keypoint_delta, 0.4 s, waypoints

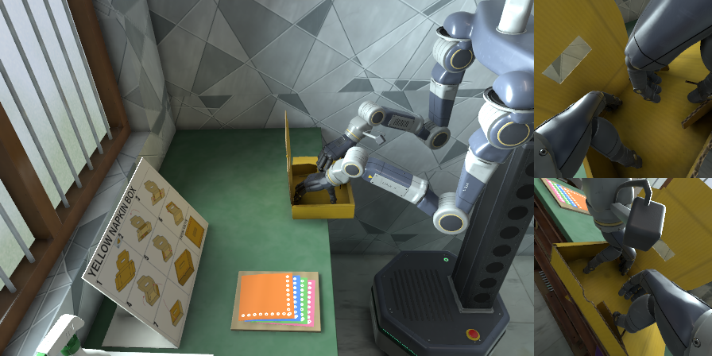R 173 880 1119, -13 99 -6, -91 -14 -39, 32, tips 15 24 124, 21 71 126, 4 72 125, -12 72 122, -28 73 109. L 110 915 1036, -2 100 5, 89 4 -45, 96, tips 15 12 123, 21 -106 124, 4 -106 125, -12 -107 121, -28 -104 102. Base. Camera 1730, -4 62 79, 100 6 0

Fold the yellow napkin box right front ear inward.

R501501498504500503496499499t502498500m500500500r500500500 L500517500502495502517505496t499496501i500500501m501507502r500500500l500500500 B500500500
